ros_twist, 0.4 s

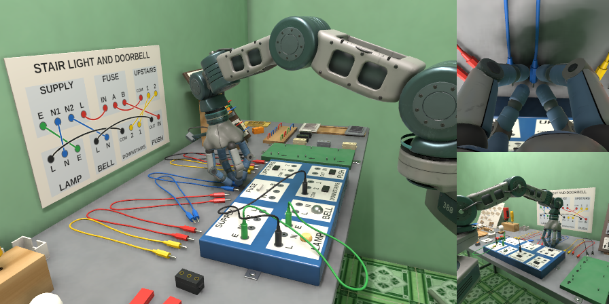R 496 -380 25, -21 14 -97, -96 -23 17, 20, tips 0 -19 158, 19 0 157, 0 20 157, -20 0 157. Base. Camera 651 449 396, -16 -93 -33, -98 18 -5

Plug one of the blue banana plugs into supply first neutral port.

twist: {linear: {x: 0.000, y: 0.000, z: 0.000}, angular: {x: 0.00, y: 0.00, z: 0.00}}
gripper: {position: 0.014}
thumb: {thumb_x: 0.000, thumb_y: 0.015, thumb_z: -0.003}
index: {index_x: -0.013, index_y: 0.000, index_z: 0.000}
middle: {middle_x: 0.000, middle_y: -0.013, middle_z: 0.000}
ring: {ring_x: 0.012, ring_y: 0.000, ring_z: -0.001}
cmd_vel: {linear: {x: 0.000, y: 0.000}, angular: {z: 0.000}}
